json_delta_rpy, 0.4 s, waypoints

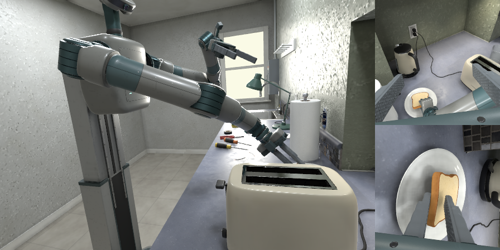R 775 106 956, 71 -11 -69, 64 -30 71, 26. L 570 147 1418, 70 -55 -45, -56 -82 12, 128. Camera 597 -780 1336, -31 93 -20, 95 29 -9

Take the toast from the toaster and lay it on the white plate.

{"right": {"position": {"x": -55.6, "y": 17.5, "z": 57.5}, "rotation": {"roll": 2.2, "pitch": 4.4, "yaw": 0.1}}, "left": {"position": {"x": 0.0, "y": 0.1, "z": 0.0}, "rotation": {"roll": 0.0, "pitch": -0.1, "yaw": 0.0}}}
